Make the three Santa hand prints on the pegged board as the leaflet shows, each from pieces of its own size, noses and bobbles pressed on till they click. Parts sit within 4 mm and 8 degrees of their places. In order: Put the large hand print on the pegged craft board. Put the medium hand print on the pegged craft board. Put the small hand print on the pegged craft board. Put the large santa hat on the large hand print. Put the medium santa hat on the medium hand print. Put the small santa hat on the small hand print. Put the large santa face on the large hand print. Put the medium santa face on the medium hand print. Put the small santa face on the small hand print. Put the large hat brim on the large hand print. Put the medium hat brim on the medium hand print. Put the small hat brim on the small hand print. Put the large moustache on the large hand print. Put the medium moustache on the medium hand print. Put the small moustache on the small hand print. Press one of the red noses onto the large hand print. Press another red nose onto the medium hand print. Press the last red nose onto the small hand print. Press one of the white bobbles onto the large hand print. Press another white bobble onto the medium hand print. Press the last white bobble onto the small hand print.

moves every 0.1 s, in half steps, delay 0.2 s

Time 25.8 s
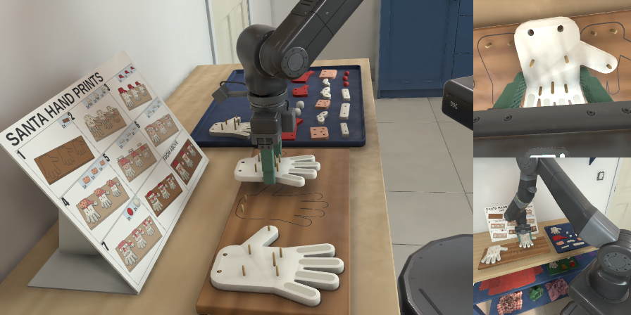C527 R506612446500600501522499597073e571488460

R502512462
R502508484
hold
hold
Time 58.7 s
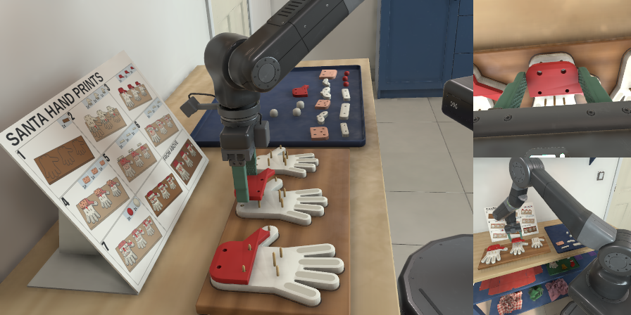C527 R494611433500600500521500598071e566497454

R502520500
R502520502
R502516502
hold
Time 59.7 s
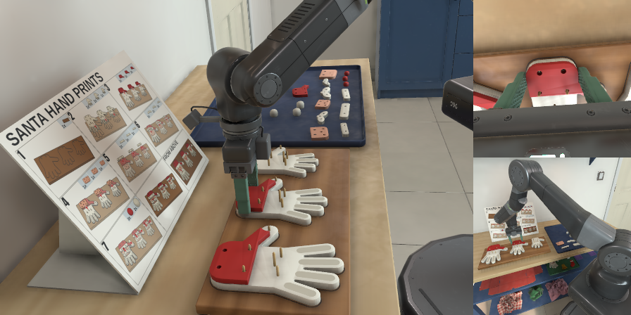C527 R494616433500600500520500598071e564500453

hold
hold
R500488502
R503474506
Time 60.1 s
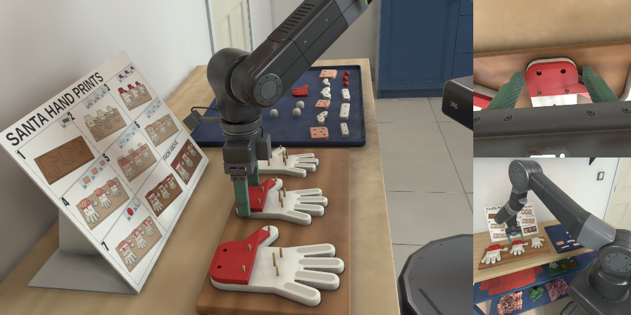C527 R494617433500600500521500598083e564500453

R507466525500500500496
R515468557
R522478584500498500500
R526490600500498500496
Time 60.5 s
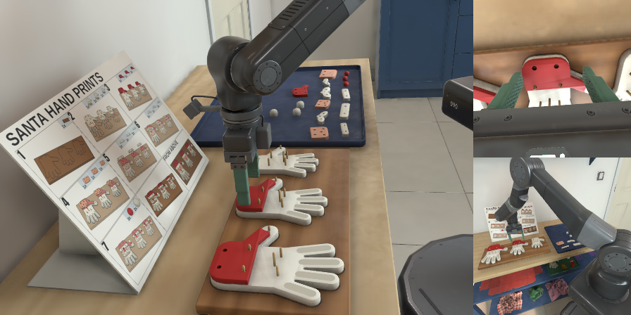C527 R495612437500600500520500598083e566497455

R528496605500498500496
R529498607500498500496
R529498607500496500496
R529500607502496500496
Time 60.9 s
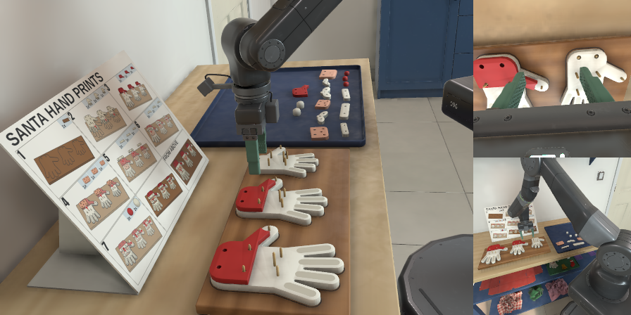C527 R500610458500600499519501598074e567488466

R529500607502498500497
R529500607500498500500
R529500607500496500500
R529502607
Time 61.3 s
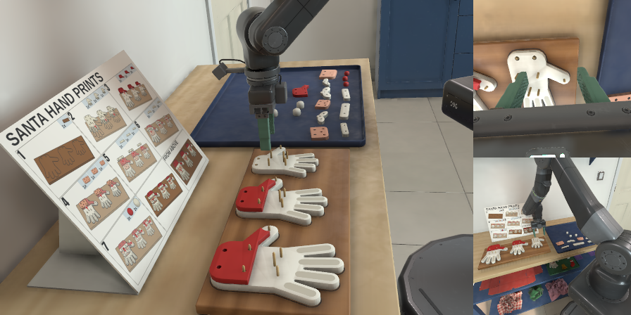C527 R506610482500600500517500599068e568483478

R528504605502498500500
R528502605502498500500
R528502605502496500500
R528504605500496500500
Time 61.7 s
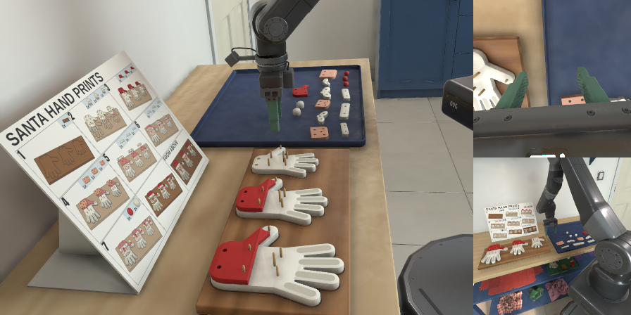C527 R512611505500600500514500599068e569480491

R528504605
R528504605502498500500
R530504605502496500500
R530504605
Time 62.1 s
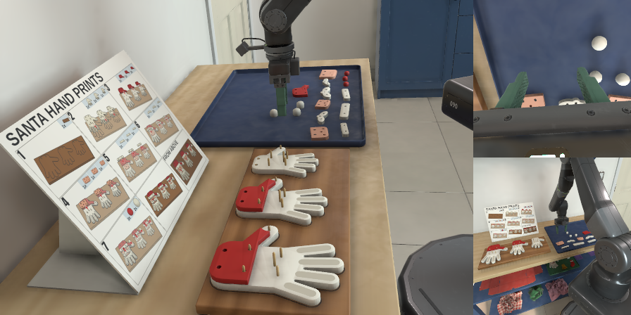C527 R518612528500600499512501599068e570479504

R528502605500498500500
R528502605502496500500
R528502603
R528504603502498500500
